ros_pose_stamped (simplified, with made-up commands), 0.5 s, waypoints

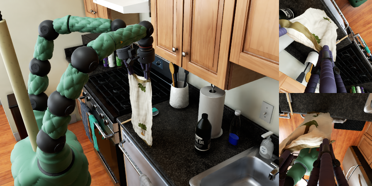R 552 -92 478, 3 6 -100, 61 -79 -2, 2. L 507 4 478, 15 -8 -99, -96 21 -17, 4. Camera -7 -1103 1027, 39 78 -49, 88 -48 -5
right_pose: {position: {x: 0.5515, y: -0.0917, z: 0.4776}, orientation: {x: -0.945, y: -0.325, z: -0.024, w: 0.021}}
right_gripper: {position: 0.0025}
left_pose: {position: {x: 0.5066, y: 0.0040, z: 0.4777}, orientation: {x: -0.624, y: 0.777, z: -0.078, w: 0.035}}
left_gripper: {position: 0.0037}

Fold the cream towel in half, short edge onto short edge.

right_pose: {position: {x: 0.4748, y: -0.0813, z: 0.4733}, orientation: {x: -0.985, y: -0.168, z: -0.012, w: 0.029}}
right_gripper: {position: 0.0000}
left_pose: {position: {x: 0.4678, y: 0.0264, z: 0.4731}, orientation: {x: -0.489, y: 0.868, z: -0.073, w: 0.047}}
left_gripper: {position: 0.0000}
